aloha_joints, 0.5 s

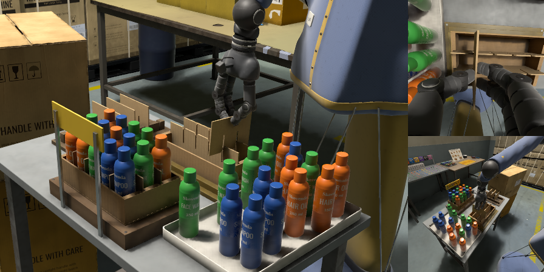R joints 124 -19 -105 95 -65 25 -94, 533 378 182, 9 -3 -100, 49 -87 7, 0, tips 0 -11 176, 15 9 177, -15 9 177. Torso joints 607. Base. Camera 917 1640 706, -22 -89 -40, -97 23 3
[2.157, -0.324, -1.829, 1.660, -1.132, 0.437, -1.641, 0.00, 0.000, -0.011, 0.176, 0.015, 0.009, 0.177, -0.015, 0.009, 0.177, 0.607, 0.000, 0.000, 0.000]

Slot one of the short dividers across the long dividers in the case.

[2.146, -0.327, -1.831, 1.661, -1.134, 0.426, -1.640, 0.00, 0.000, 0.000, 0.171, 0.015, 0.000, 0.174, -0.015, 0.001, 0.174, 0.607, 0.000, 0.000, 0.000]
